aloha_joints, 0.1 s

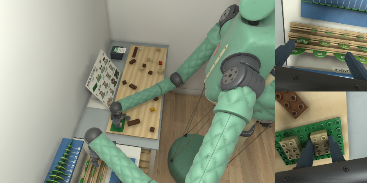R joints 24 -3 -45 74 14 -93 39, 688 161 798, 0 0 -100, -10 100 0, 31. L joints 31 65 -44 106 67 -86 32, 671 495 1028, 0 0 -100, 0 100 0, 110. Torso joints 945. Base. Camera 358 891 2112, 16 -62 -77, -97 -23 -1
[0.544, 1.140, -0.776, 1.845, 1.161, -1.496, 0.556, 1.00, 0.422, -0.056, -0.788, 1.300, 0.250, -1.631, 0.674, 0.28, 0.945, 0.000, 0.000, 0.000]

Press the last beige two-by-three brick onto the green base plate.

[0.544, 1.138, -0.776, 1.842, 1.161, -1.496, 0.555, 1.00, 0.420, -0.059, -0.789, 1.278, 0.248, -1.610, 0.671, 0.19, 0.945, 0.000, 0.000, 0.000]
